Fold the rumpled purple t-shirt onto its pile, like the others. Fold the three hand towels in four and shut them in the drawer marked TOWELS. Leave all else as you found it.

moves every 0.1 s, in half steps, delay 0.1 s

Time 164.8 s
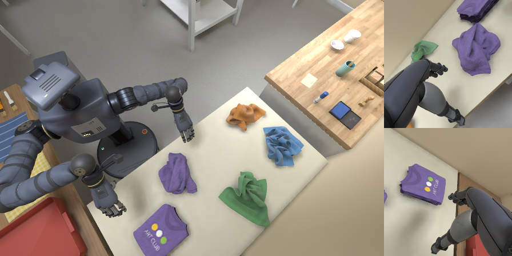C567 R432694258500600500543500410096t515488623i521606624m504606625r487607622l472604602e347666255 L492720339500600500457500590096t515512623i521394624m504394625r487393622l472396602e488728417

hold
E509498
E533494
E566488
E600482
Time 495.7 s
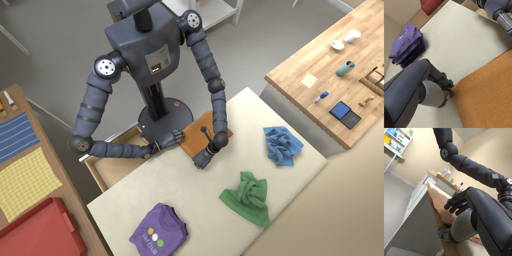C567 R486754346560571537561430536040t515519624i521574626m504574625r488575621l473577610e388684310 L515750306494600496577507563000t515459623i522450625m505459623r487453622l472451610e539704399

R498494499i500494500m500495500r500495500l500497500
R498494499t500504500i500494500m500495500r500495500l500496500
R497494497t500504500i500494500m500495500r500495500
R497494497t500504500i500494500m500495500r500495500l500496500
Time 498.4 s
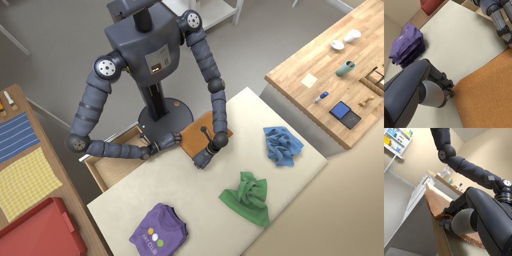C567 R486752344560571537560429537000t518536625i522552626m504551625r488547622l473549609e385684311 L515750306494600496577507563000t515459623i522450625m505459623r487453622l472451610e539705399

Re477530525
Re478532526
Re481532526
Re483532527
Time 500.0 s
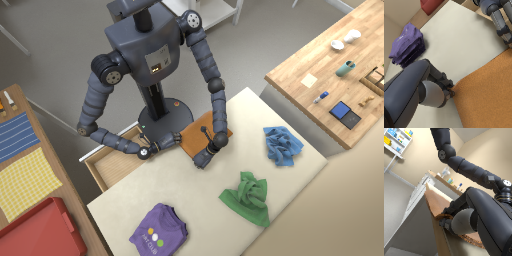C567 R486752344561571537560429537000t518536625i522552626m504551625r488547622l473549609e374716343 L515750306494600496577507563000t515459623i522450625m505459623r487453622l472451610e539705399

Re522548562
Re529550565
R504498498e532546562 L500500500
R503490500497500503500e520524532 L502492501
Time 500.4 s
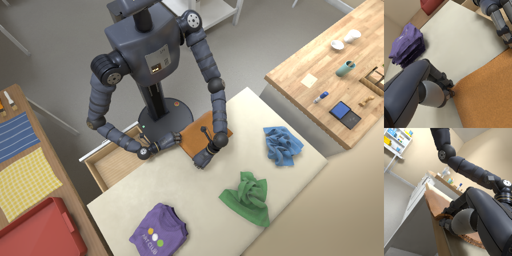C567 R486752344560571537561429537000t518536625i522552626m504550625r488547622l473549609e379726357 L515750306494600496577507563000t515459623i522450625m505459623r487453622l472451610e539705399

R504478501495498506500e504500498 L505484504
R505468504493496512500t502537482i497478490e495486475 L508474506
R508462506490494515500t501530488i497483493m501494497e495482465 L509468508
R511460509489494517500t500522492i498487495m501496498 L513468513
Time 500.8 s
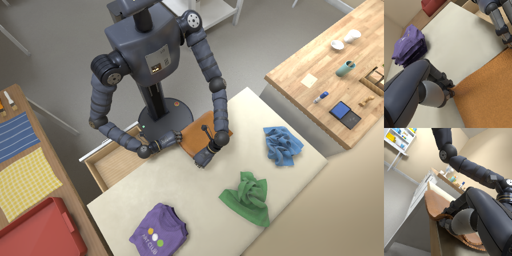C567 R487747344555576535564435541000t517536625i522552626m504550625r488547622l473549609e379726355 L516746307495600496577507563000t515459623i522450625m505459623r487453622l472451610e541704400

R515462513489496517500 L516470516
R520466517489498517500t499523492i495487495m500494498 L522472518499500502500
R522472521490498515500 L525474520
R523476522490500515500 L527478524499500504500
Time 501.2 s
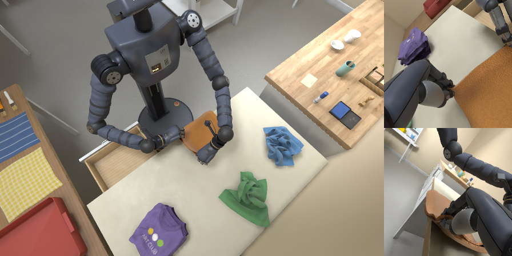C567 R490739347544585529570447548000t516536626i521552626m504550626r488547622l473549609e380722347 L520739310494600495577508563000t515459623i522450625m505459623r487453622l472451610e545704403

R526480522491500514500 L527482524
R529482524491500514500m501495497 L529486524499500502500
R531486525491500514500 L529488524499500502500
R531488525491500514500 L531490525497500503500
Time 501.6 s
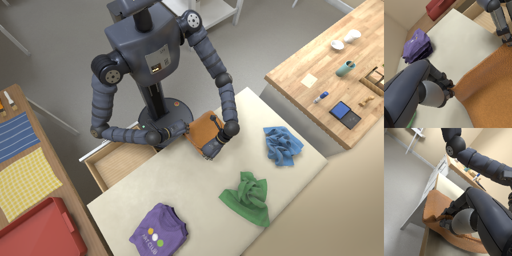C567 R495736352534591523576459551000t516535626i521552626m503550625r488547622l473549609e386721341 L526736316492600494577510563000t515459623i522450625m505459623r487453622l472451610e549704408

R530490527491500514500 L531492525497500503500
R531490528491500511500 L531492525497500503500
R531492525491500511500 L531494525497500503500
R531494525493500512500 L531496525498500506500
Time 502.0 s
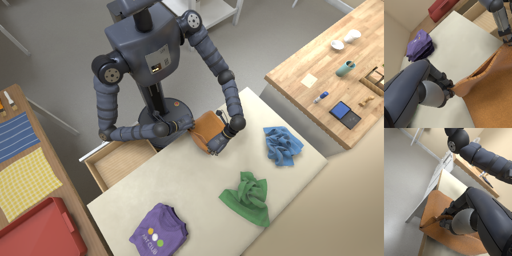C567 R502734357525595517579470553001t516535626i521551626m503550625r488547622l473549609e397722337 L533734321490599492577513563000t515459623i522450625m505459623r487453622l472451610e553705413

R531496528493500512500 L531496525498500506500
R531496528491500511500 L532498527497500503500
R532496527491500511500 L531498528497500503500
R532498527493500512500 L530500527497500503500
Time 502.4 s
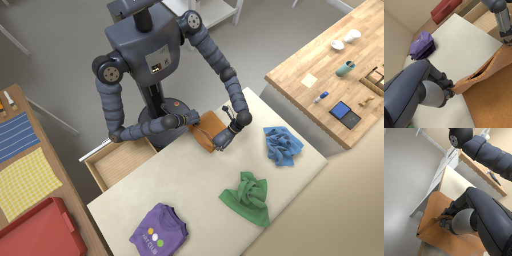C567 R509733363516598510582481555001t516535626i521551626m503550625r488547622l473549609e413724336 L540733327487599489576517562000t515459623i522450625m505459623r487453622l472451610e557707421

R532502527493500512500 L531502525496500505500
R530502527491500511500 L531504525
R530504527490500512500 L532506527497500503500
R532504527491500514500 L531504525496500505500
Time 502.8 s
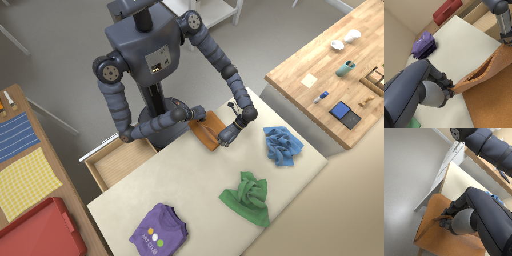C567 R515734368508600505583491556001t516535626i521551626m504550625r488547622l473549609e422724336 L546734332485598488576520562000t515459623i522450625m505459623r487453622l472451610e559707425

R532506527491500514500 L531506525496500505500
R531506525493500512500 L531508525496500505500
R528508526491500511500 L531510525498500506500
R528512526491500511500 L528512526498500506500
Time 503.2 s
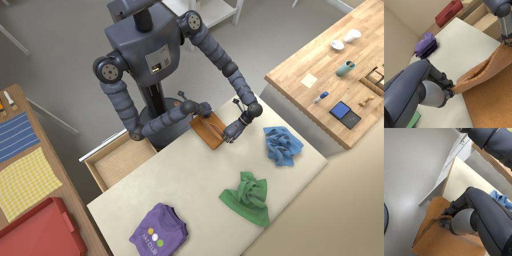C567 R521735373498600499583503556001t516535626i521551626m504550625r488547622l473549609e435722338 L553735338481597484575525561000t515459623i522450625m505459623r487453622l472451610e561708431

R528516526493500512500 L528516526496500505500
R528518523494500511500 L527520524496500505500
R526522522492500509500 L526522522496500505500
R522524521492500509500 L525526520496500505500
